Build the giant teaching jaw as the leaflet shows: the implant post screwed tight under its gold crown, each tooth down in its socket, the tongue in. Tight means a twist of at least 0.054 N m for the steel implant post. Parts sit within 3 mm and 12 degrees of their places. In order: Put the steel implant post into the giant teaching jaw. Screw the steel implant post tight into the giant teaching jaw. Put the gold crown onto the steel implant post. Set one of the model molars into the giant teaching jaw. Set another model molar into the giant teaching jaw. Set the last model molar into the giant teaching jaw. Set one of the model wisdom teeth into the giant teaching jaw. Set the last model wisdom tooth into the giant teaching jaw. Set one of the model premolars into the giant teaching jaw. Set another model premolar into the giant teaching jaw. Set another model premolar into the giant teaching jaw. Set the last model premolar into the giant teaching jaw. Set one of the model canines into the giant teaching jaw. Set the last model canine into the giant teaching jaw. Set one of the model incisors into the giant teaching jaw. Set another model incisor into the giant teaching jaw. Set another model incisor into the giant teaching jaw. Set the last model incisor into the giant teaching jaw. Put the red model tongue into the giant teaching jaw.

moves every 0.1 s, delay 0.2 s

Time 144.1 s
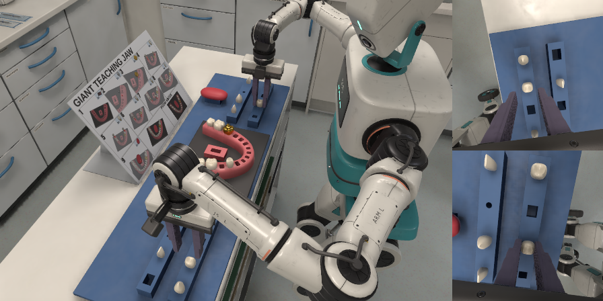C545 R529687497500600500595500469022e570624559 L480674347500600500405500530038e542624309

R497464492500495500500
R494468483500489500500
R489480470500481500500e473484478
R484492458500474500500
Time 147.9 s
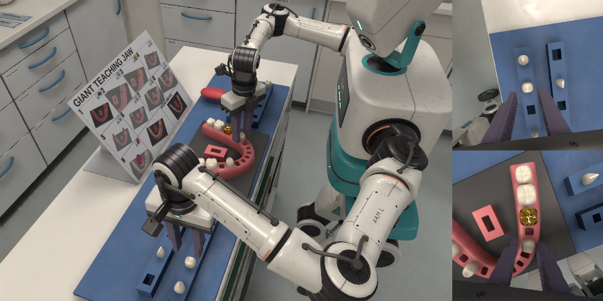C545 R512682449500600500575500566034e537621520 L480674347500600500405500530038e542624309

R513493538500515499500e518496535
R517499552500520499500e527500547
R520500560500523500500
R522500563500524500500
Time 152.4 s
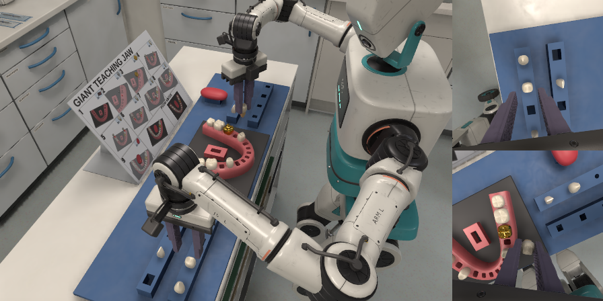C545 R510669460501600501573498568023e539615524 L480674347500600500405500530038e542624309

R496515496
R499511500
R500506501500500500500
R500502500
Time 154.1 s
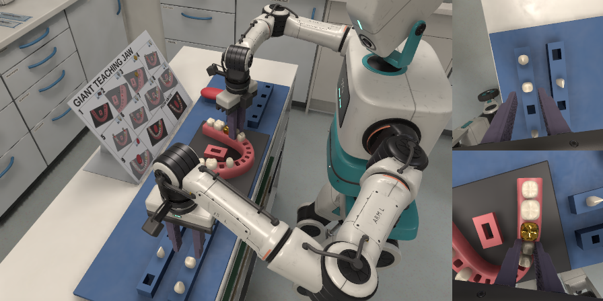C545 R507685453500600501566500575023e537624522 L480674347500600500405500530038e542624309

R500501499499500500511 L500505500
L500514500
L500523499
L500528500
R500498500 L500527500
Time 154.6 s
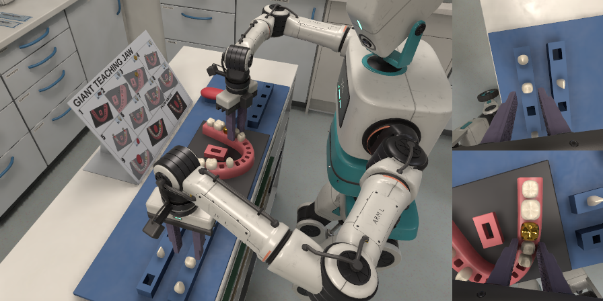C545 R507685453500600500566500575038e537624522 L480678347500600500405500530038e543626309

R500494500 L500519500
R500489500500500500503 L500511500
R500479502500501500500
R500472506500504500500
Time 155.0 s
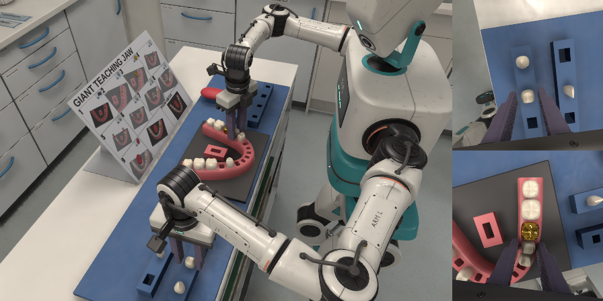C545 R507684453500600500566500575034e537623522 L480688347500600500405500530038e544629308

R501477517501511500500e507485510
R502487528500518500500e512490521
R503495539500526500500e517498531
R503499546500531500500e521499534
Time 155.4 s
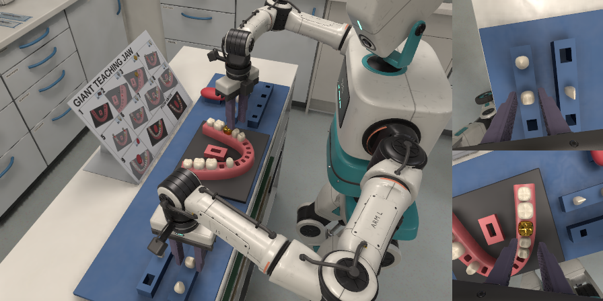C545 R508674458500600500574500567037e540618527 L480689347500600500405500531038e544629308

R504500548500533499500
R504500549500533499500
R503500550501533500500 L500500500
R503501548501533500500
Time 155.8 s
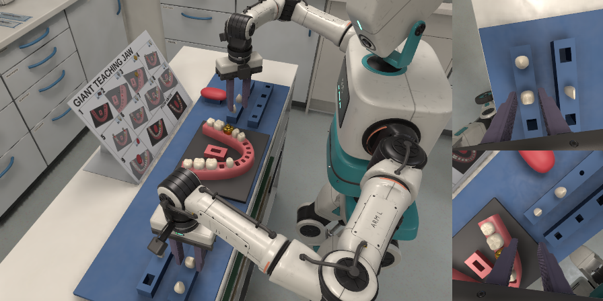C545 R509673478500600499597500526037e551618543 L480688347500600500405500531038e544629308

R503500542500529500500
R503500534500523500500
R502500522501514499500
R501500511501507499500
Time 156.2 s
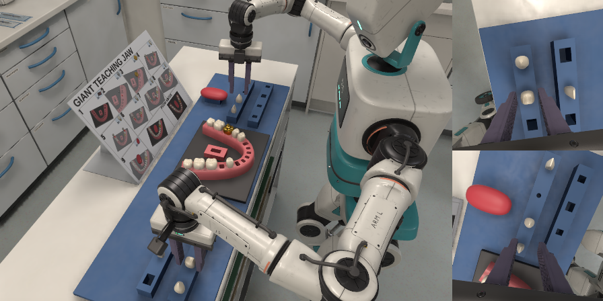C545 R510673498499600499598500479037e562620553 L480688347500600500405500531038e544629308

hold
hold
hold
R500500500500500500500 L500500500500500500462
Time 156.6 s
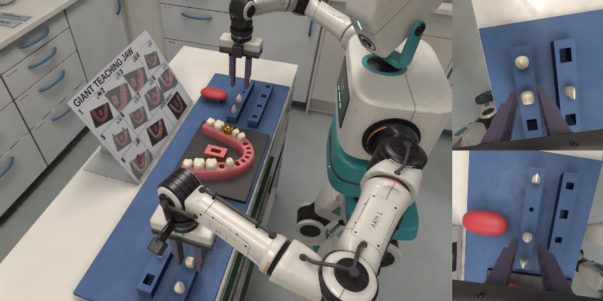C545 R511673503500600500595500470037e564620554 L480688347500600500405500530038e544629308

hold
hold
hold
hold
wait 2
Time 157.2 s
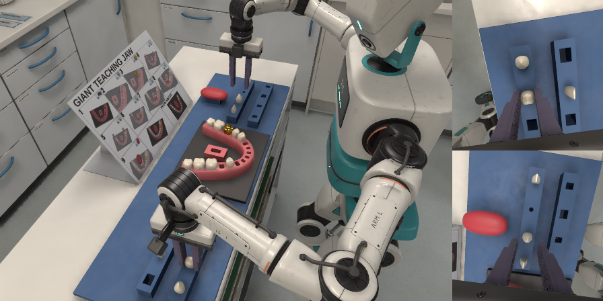C545 R511673503500600500595500469037e564620554 L480688347500600500405500531023e544629308

hold
L500495500
L500487500
L500474501
L501464503500501500500
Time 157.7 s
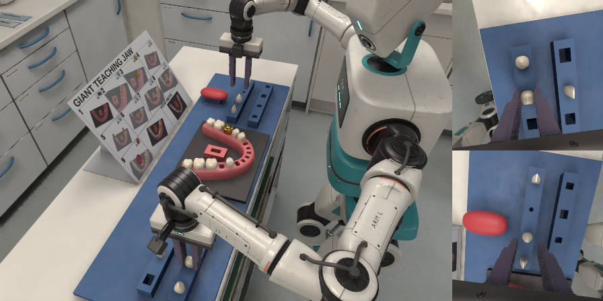C545 R511673503500600500595500470037e564620554 L480686347500600500405500530023e544628308

L502463511500505500500
L505469523500511499500e489488509
L509481540500518499500e484489513
L512493554500524500500e480493517
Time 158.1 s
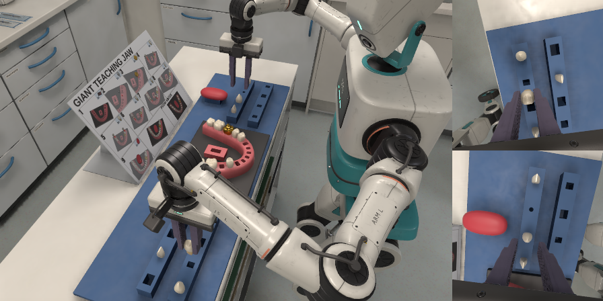C545 R511673503500600500595500470037e564620554 L481671353500600500408500538023e540624311

L513499562500527500500e476495522
L514500564500529500500e474495526
L515500565501529500500e473494531
Re501497500 L515501565501529499500e472495536
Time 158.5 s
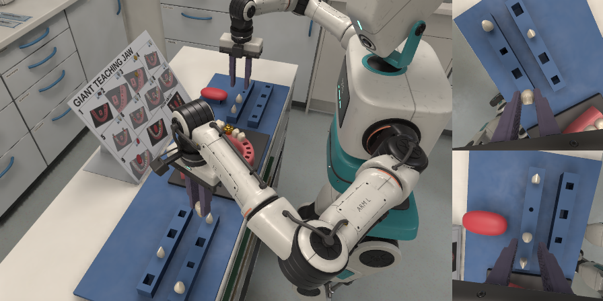C545 R511673503500600500595500470037e563620554 L487669378500600499430500572023e530621321

L514500565501529499500e473494540
L514500563501528500500
L513501556501525500500
L510503547501521500500
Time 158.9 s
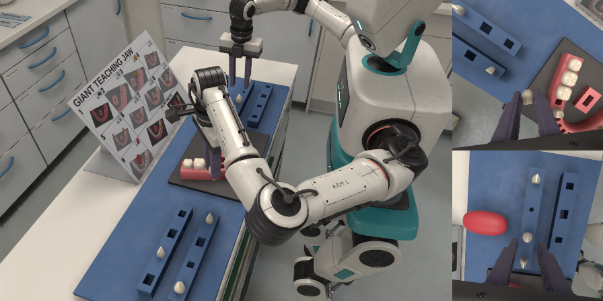C545 R511673503500600500595500470037e564619554 L493669407500600499468501595023e518618339

L506508530501514500500
L503514515501506500500
L501515505501502500500
L500511501
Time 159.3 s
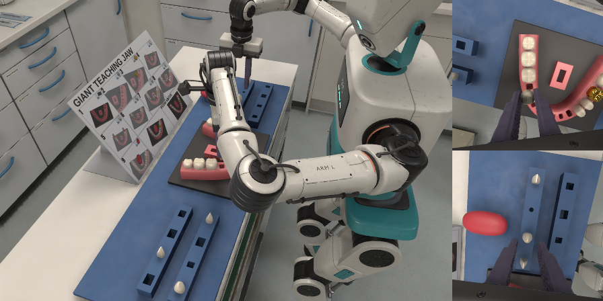C545 R511673503500600500595500470037e564619554 L497672421500600500490500599023e513620350

L500505500
hold
hold
L500507499
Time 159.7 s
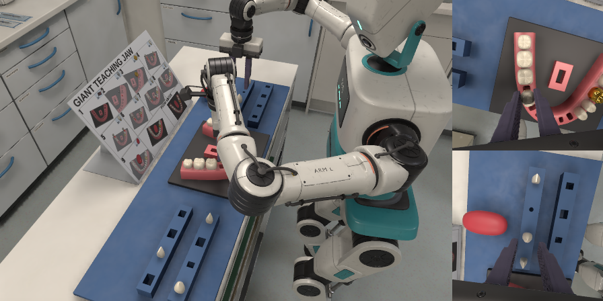C545 R511673503500600500595500470037e564619554 L497675422500600500490500600023e513621350

L500514499e500504499
L500517499e500504499
L500517500500500501500
L500516500
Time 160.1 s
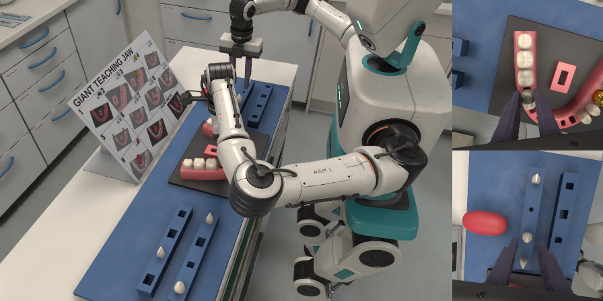C545 R511673503500600500595500470037e564619554 L497680422500600500490500600023e513623349

L500512500
L500506500
hold
hold
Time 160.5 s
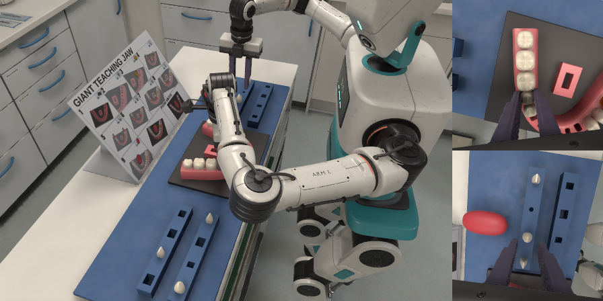C545 R511673503500600500595500470037e564619554 L497685421499600500490500600023e513625348

L500502500500500500514
L500502500500500500511
hold
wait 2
L500498501
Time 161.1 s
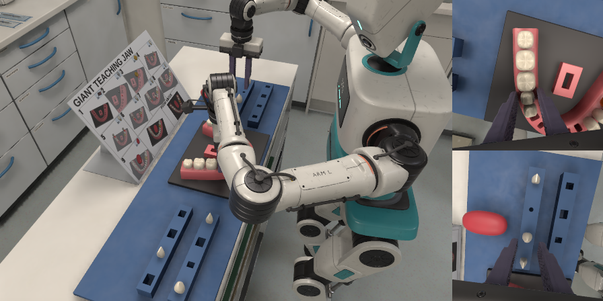C545 R511673503500600500595500470037e564619554 L497686421500600500490500600034e513625348

L500493501
L499488500500500500503
L499481497500499500500
L498476491500497500500
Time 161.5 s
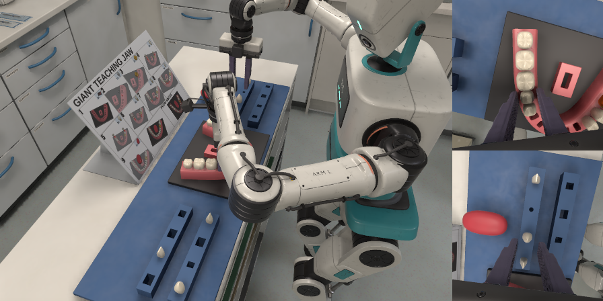C545 R511673503500600500595500470037e564619554 L496683422499600500490500600034e513624349

L495483477500492500500
L491493462500486499500
L487499448500480499500e519500460
L486501439500477500500
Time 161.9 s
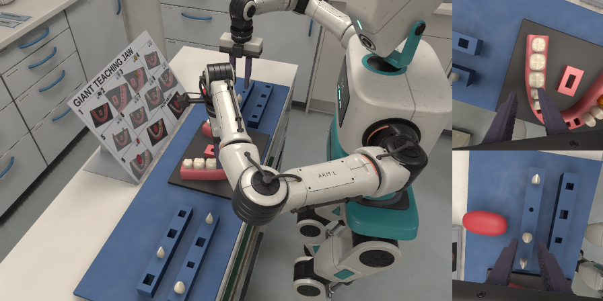C545 R511673503500600500595500470037e564619554 L494676412500600500478500598037e516622341

L485500436500476500500
L485500435499476500500
L484500435499476500500
L485500436499476500500
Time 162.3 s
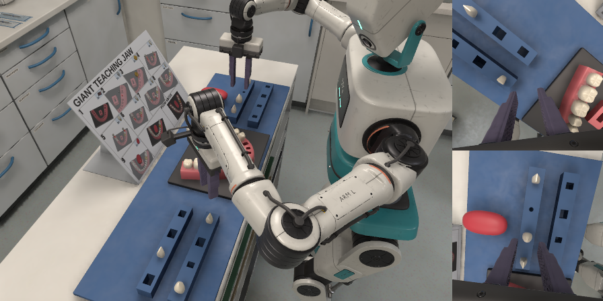C545 R511673503500600500595500470037e564619554 L488676384500600501445499583037e528624322

L485500436499476500500e526499477
L484500436499476500500
L485499437500477500500
L486501441500478500500
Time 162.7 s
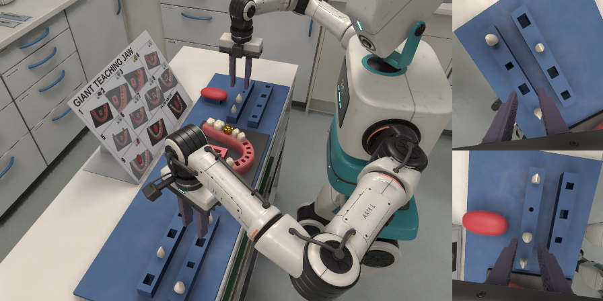C545 R511673503500600500595500470037e564620554 L481676356500600500418500557037e539625311

L488506452499482500500
L491512466499487500500
L495522482499493500500
L498528493
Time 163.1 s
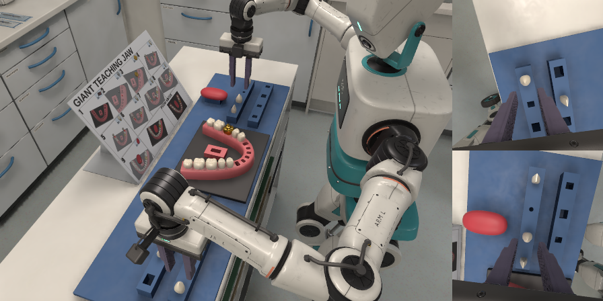C545 R511673503500600500595500470037e564619554 L476678334500600501405500533037e544627308

L500524499499500501500
L500514500
L500506501
L500502501500500500500
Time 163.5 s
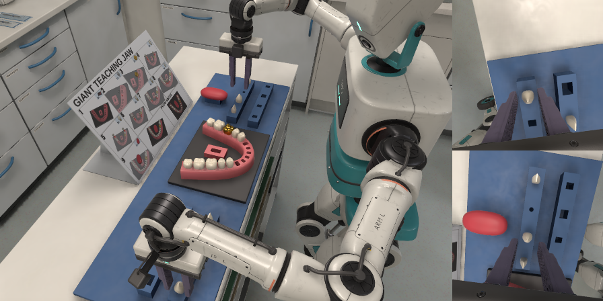C545 R511673503500600500595500470037e564619554 L475688332500600500405500531037e546629307

hold
hold
L500500500500500500463
hold
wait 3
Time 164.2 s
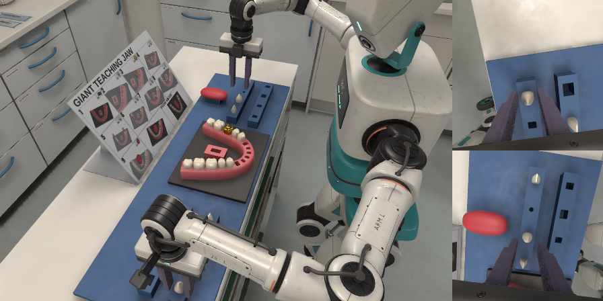C545 R511673503500600500595500470037e564619554 L475689332500600500405500531031e546629307

hold
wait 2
L500493500
L500485500
L500473501
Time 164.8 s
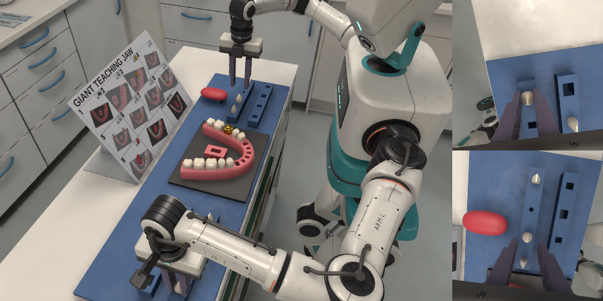C545 R511673503500600500595500470037e564619554 L475688332500600500405500531021e545629307

L501463504500501500500e495486504
L505462514500504500500e495486504
L510470526500507500500
L515484543499510499500
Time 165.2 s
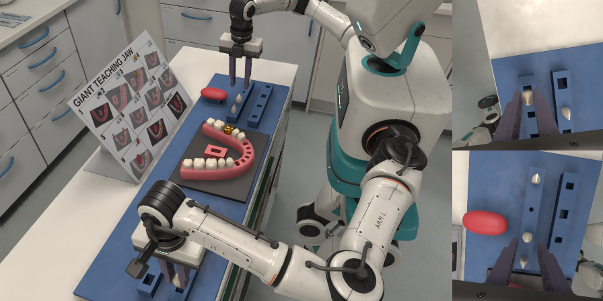C545 R511673503500600500595500470037e564619554 L476675334500600500405499532021e544625308

L519495557500514499500
L522500563500516499500
L524500565501516499500
L523500566501516499500e479492519
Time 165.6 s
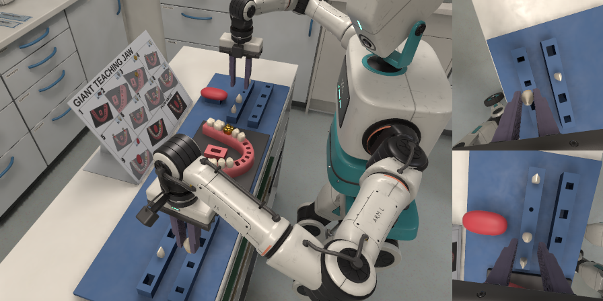C545 R511673503500600500595500470037e564619554 L483669354499600499412500548021e539623312

L523500566501517500500
L523500566501517500500
L523501566501516499500
L523501566501516499500
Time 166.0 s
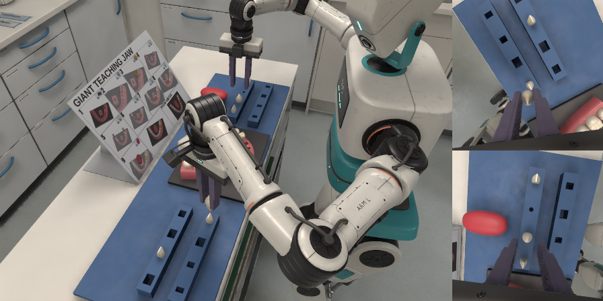C545 R511673503500600500595500470037e564619554 L493669383499600499427500569021e528620323

L523500565501516500500e474491544
L521500559501515500500e478492545
L517502550501513500500e483495541
L511509534501509499500e490499526
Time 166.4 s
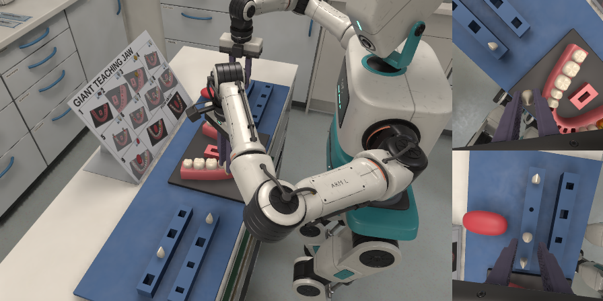C545 R511673503500600500595500470037e564619554 L503669412499600499446501584021e516617343

L506515518501504500500e495504513
L502515506501501500500e498507502
L500511501e499507499
L500505500
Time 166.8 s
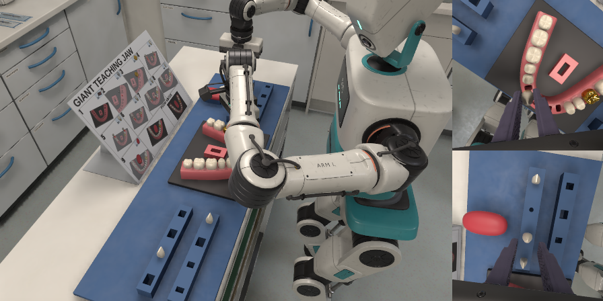C545 R511673503500600500595500470037e564619554 L508673424500600499456500590021e513618351

L500502500
hold
hold
L500506500
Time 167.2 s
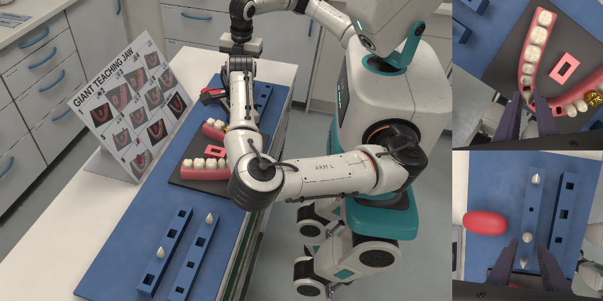C545 R511673503500600500595500470037e564619554 L508676424500600500456500590021e513619350

L500513499
L500517499
L500518500
L501516500
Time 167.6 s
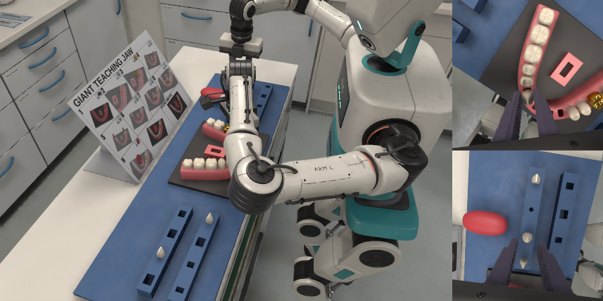C545 R511673503500600500595500470037e564619554 L508680424500600500456500590021e513622350

L500512500
hold
L499502500
hold
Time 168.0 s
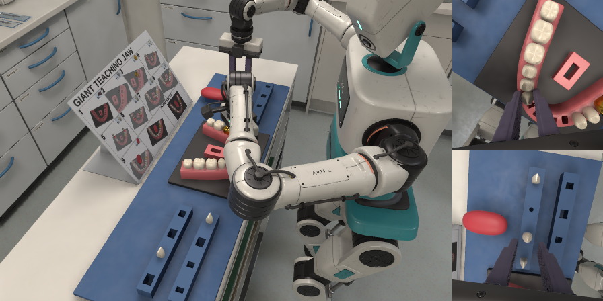C545 R511673503500600500595500470037e564619554 L508685424500600500456500590021e513624349

hold
R499502500 L499502500500500500515
R499504500 L499501500500500500511
R500512500
R500522500
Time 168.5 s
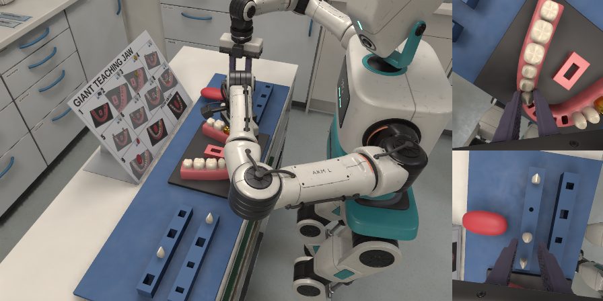C545 R511674503500600500595500470037e564620554 L508685424500600500456500590021e513624350

R499529500
R500530500 L500499500
R500521500 L500494500
R500512500 L500487500
